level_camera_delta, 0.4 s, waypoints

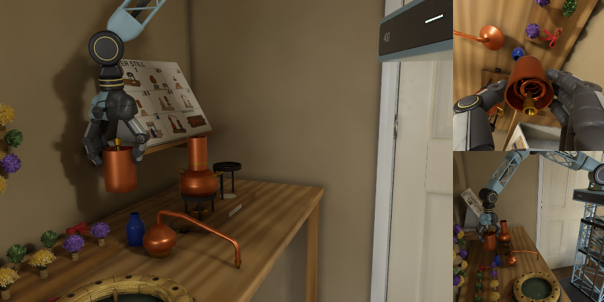R -289 187 984, -1 99 14, -98 -4 19, 77, tips 0 -50 175, 30 41 178, 0 50 178, -30 39 178. Camera 1227, 0 18 98, 100 2 0

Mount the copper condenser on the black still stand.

R586410506500528499486t500529494i500484497m500480497r500487497
